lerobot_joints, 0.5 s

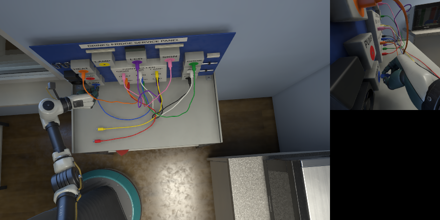R joints 33 -1 49 -64 -85 149, 557 -394 94, 49 -53 -69, -61 -78 16, 0, tips 6 40 122, 17 58 126, 7 45 63, -10 43 56, -22 42 51. Torso joints 440. Base. Camera 141 -557 1270, 16 -7 -98, -41 -91 0
{"j1.pos": 32.5, "j2.pos": -0.6, "j3.pos": 49.2, "j4.pos": -64.2, "j5.pos": -85.0, "j6.pos": 149.2, "grip.pos": 0, "thumb_x.pos": 6.3, "thumb_y.pos": 39.9, "thumb_z.pos": 121.6, "index_x.pos": 16.6, "index_y.pos": 57.7, "index_z.pos": 125.7, "middle_x.pos": 6.5, "middle_y.pos": 44.9, "middle_z.pos": 62.8, "ring_x.pos": -10.1, "ring_y.pos": 42.7, "ring_z.pos": 55.9, "little_x.pos": -22.1, "little_y.pos": 42.2, "little_z.pos": 51.0, "t1.pos": 440.2, "forward.pos": 0.0, "left.pos": 0.0, "turn_left.pos": 0.0}

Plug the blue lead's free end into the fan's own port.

{"j1.pos": 30.3, "j2.pos": -0.8, "j3.pos": 52.9, "j4.pos": -64.1, "j5.pos": -85.3, "j6.pos": 147.7, "grip.pos": 0, "thumb_x.pos": 17.9, "thumb_y.pos": 57.0, "thumb_z.pos": 116.1, "index_x.pos": 20.2, "index_y.pos": 35.3, "index_z.pos": 116.1, "middle_x.pos": 6.5, "middle_y.pos": 45.0, "middle_z.pos": 62.5, "ring_x.pos": -10.6, "ring_y.pos": 42.1, "ring_z.pos": 56.5, "little_x.pos": -21.5, "little_y.pos": 41.8, "little_z.pos": 51.1, "t1.pos": 440.2, "forward.pos": -0.1, "left.pos": 0.1, "turn_left.pos": 0.0}
